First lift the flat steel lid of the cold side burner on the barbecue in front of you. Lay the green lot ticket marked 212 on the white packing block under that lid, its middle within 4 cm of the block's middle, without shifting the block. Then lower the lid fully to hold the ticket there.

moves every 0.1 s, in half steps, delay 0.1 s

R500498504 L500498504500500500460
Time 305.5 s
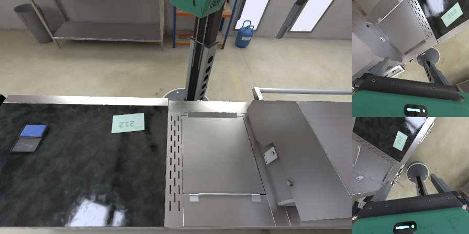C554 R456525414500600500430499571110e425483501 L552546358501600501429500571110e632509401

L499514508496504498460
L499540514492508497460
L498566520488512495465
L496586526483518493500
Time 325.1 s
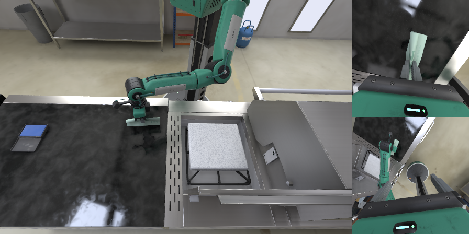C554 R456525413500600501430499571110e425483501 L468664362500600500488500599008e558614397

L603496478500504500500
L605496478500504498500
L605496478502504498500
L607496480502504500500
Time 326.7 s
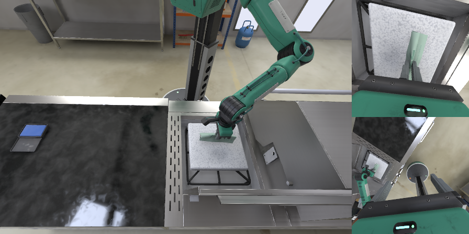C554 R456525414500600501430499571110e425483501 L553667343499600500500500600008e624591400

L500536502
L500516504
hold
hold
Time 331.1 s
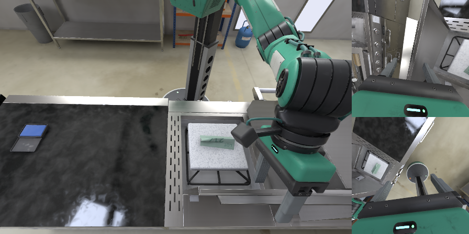C554 R455525413500600501430499571110e425483501 L545581263500588453500547588058e580563371

hold
L501496508
L500496520
L501494538
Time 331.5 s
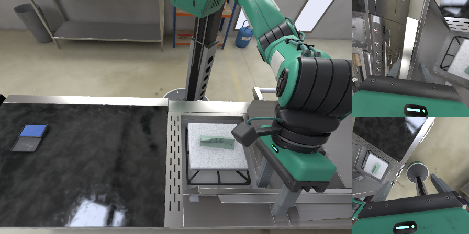C554 R456525413500600501430499571110e425483501 L545581264500588453500547588049e580563371

L502492556498500500500
L502492574498500500500
L501496594498500500500
L500502606498500500500
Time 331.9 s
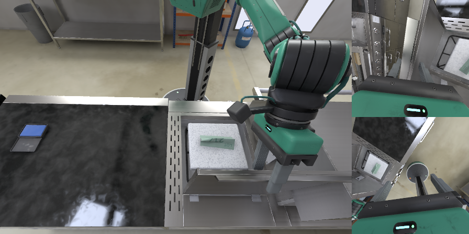C554 R455525413500600501430499571110e425483501 L545579275500587451500549587049e591568374

L501510612498500500500
L501516612498500500500
L500522610498500500500
L500528608e573482535
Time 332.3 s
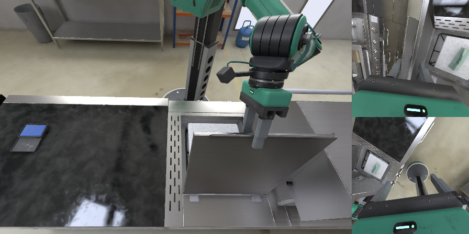C554 R456525414500600501430499571110e425483501 L545582301500586449500551586048e614571384

L500536606500500500500
L500540602498500500500
L500548600498500502500
L501554596498500502500
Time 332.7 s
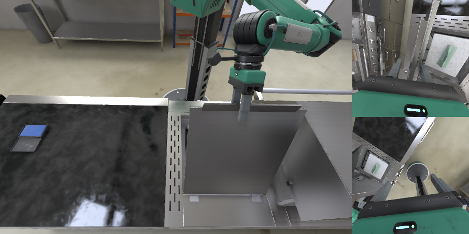C554 R456525414500600501430499571110e425483501 L545591323500585447500553585049e629562392

L501560592498500500500
L501566588498500500500
L500572582498500500500
L500578578498500500500
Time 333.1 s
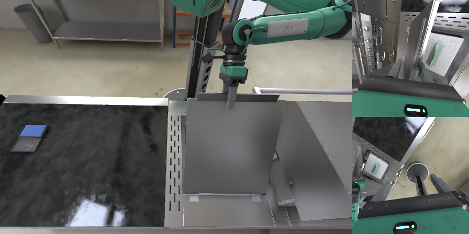C554 R456525414500600501430499571110e425483501 L545604341500584446500554584049e634551394

L499580570496500500500
L501586566
L501590562498500500500
L500594556498500500500
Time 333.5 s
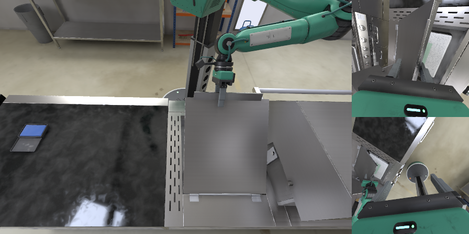C554 R455525414500600501430499571110e425483501 L545625358500583444500556583049e635560396

L502596548496500500500
L501600542
L501602536498500500500
L500602530
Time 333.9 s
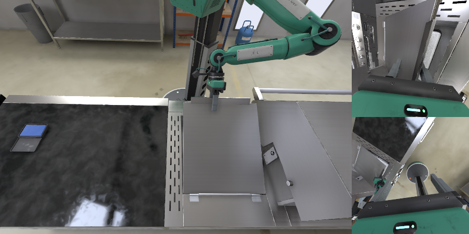C554 R455525414500600501430499571110e425483501 L545644367500582442500558582050e634575401

L500594528496500500500
L500576526492500501500
L500552530490500499500
L500528532488500499500
